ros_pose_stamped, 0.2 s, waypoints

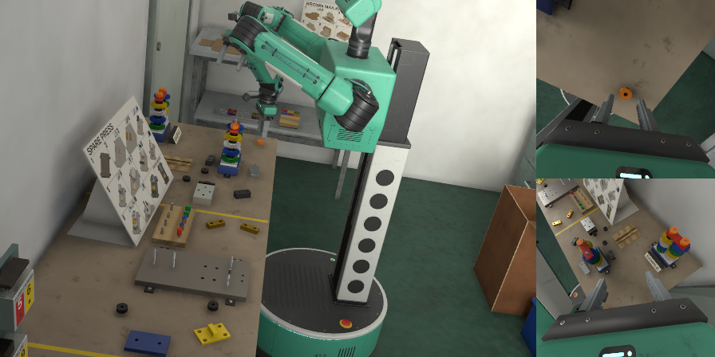R 473 -140 1103, 29 50 -82, 86 -51 0, 73. L 315 -155 854, 0 0 -100, 26 -97 0, 42. Base. Camera 489 2007 1771, -9 -89 -46, -99 3 15
right_pose: {position: {x: 0.4727, y: -0.1405, z: 1.1025}, orientation: {x: -0.827, y: -0.473, z: -0.263, w: 0.151}}
right_gripper: {position: 0.0727}
left_pose: {position: {x: 0.3147, y: -0.1551, z: 0.8544}, orientation: {x: 0.992, y: 0.130, z: 0.002, w: 0.001}}
left_gripper: {position: 0.0424}
base: {forward: 0.0000, left: 0.0000, turn_left: 0.000}

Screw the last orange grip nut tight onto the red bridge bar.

right_pose: {position: {x: 0.4730, y: -0.1409, z: 1.1022}, orientation: {x: -0.830, y: -0.469, z: -0.261, w: 0.151}}
left_pose: {position: {x: 0.3147, y: -0.1553, z: 0.8542}, orientation: {x: 0.992, y: 0.129, z: 0.002, w: 0.001}}
base: {forward: 0.0000, left: 0.0002, turn_left: 0.000}
